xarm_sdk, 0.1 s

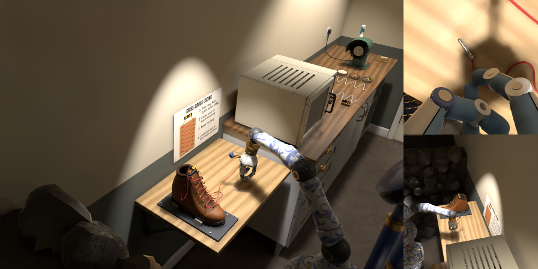R 565 -237 874, 8 13 -99, -10 -99 -14, 15, tips 0 27 99, 9 5 147, -8 5 146. Base. Camera 121 1125 2038, 38 -75 -54, -87 -48 5
arm.set_servo_cartesian([565.4, -236.6, 874.1, -172.1, -3.7, -6.4])
arm.set_gripper_position(92)
arm.move_thumb(0.0, 27.4, 98.6)
arm.move_index(8.8, 4.8, 146.9)
arm.move_middle(-8.3, 5.0, 146.1)
base.move(0.0, 0.0, 0.0)

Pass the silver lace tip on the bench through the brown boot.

arm.set_servo_cartesian([573.2, -223.1, 872.1, -169.5, -1.4, -24.7])
arm.set_gripper_position(90)
arm.move_thumb(0.0, 27.3, 99.9)
arm.move_middle(-8.1, 5.0, 146.1)
